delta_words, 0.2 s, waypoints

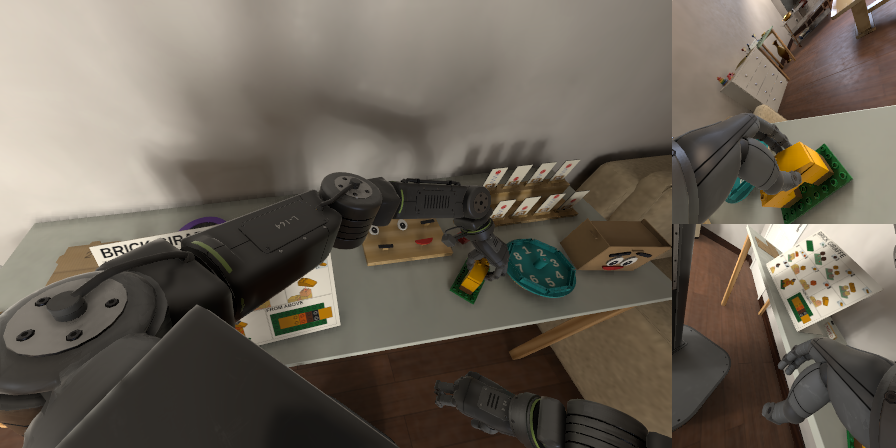R 212 559 41, -1 100 0, -82 0 58, 47, tips 13 9 104, 20 68 105, 5 69 105, -9 34 55, -18 32 50. L 348 565 318, 5 100 1, -79 3 61, 26, tips 12 -19 105, 19 -57 105, 5 -57 105, -9 -36 47, -17 -32 46. Base. Head 31 50. Camera 1406, 0 77 64, 100 0 0

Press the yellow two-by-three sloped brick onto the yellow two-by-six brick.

R right 0t500499500i500500500m500500500r500500500l500500500 L up 2 tipaway 0 close 14t502476493i499512496m500512496r500501500l501500500 B500500500
